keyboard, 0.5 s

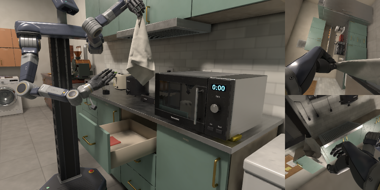R -171 84 1019, 78 -62 -11, 14 0 99, 36, tips 15 21 125, 21 72 125, 4 73 126, -12 73 122, -27 75 109. L -20 -241 1053, 55 74 -39, 24 31 92, 0, tips 15 -39 126, 20 -51 126, 4 -48 126, -12 -47 122, -28 -49 110. Camera 1271, 0 19 98, 100 0 0

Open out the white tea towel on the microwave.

-
